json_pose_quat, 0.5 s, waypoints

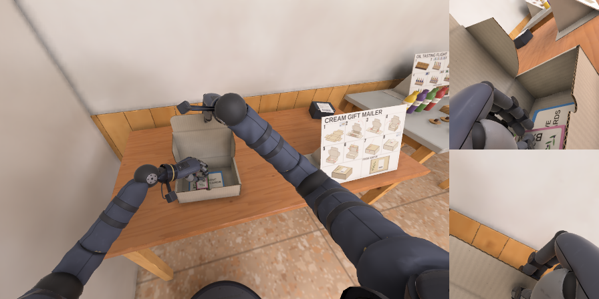R 621 -13 1067, 41 21 -89, 91 1 42, 0, tips 15 38 124, 20 50 125, 5 50 124, -13 49 122, -28 52 110. L 532 25 844, 21 -34 -92, -46 79 -40, 5, tips 16 -41 121, 20 -61 126, 4 -61 126, -12 -61 122, -28 -63 109. Base. Head -8 44. Camera 127 -12 1380, 71 -10 -69, -14 -99 0
{"right": {"position": [0.621, -0.013, 1.067], "rotation": [0.079, 0.667, 0.706, 0.225], "gripper": 0.000, "thumb": [0.015, 0.038, 0.124], "index": [0.020, 0.050, 0.125], "middle": [0.005, 0.050, 0.124], "ring": [-0.013, 0.049, 0.122], "little": [-0.028, 0.052, 0.110]}, "left": {"position": [0.532, 0.025, 0.844], "rotation": [0.057, -0.257, 0.944, -0.196], "gripper": 0.005, "thumb": [0.016, -0.041, 0.121], "index": [0.020, -0.061, 0.126], "middle": [0.004, -0.061, 0.126], "ring": [-0.012, -0.061, 0.122], "little": [-0.028, -0.063, 0.109]}, "base": [0.000, 0.000, 0.000], "head": [-0.138, 0.768]}

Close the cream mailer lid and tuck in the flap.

{"right": {"position": [0.616, -0.013, 1.062], "rotation": [0.145, 0.647, 0.693, 0.284], "thumb": [0.020, 0.070, 0.107], "index": [0.019, 0.033, 0.116], "middle": [0.005, 0.044, 0.121], "ring": [-0.012, 0.043, 0.120], "little": [-0.026, 0.050, 0.109]}, "left": {"position": [0.531, 0.028, 0.823], "rotation": [0.051, -0.258, 0.947, -0.185], "gripper": 0.045, "thumb": [0.013, 0.000, 0.125]}}
